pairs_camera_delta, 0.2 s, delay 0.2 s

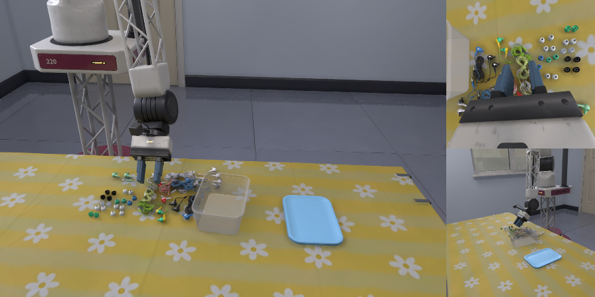R -185 74 888, -4 96 -29, -100 -4 3, 30. Camera 558, 2 -87 -49

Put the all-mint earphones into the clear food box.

position x=-1 y=+23 z=+6 rotation rx=-0.1 ry=-0.1 rz=-0.1
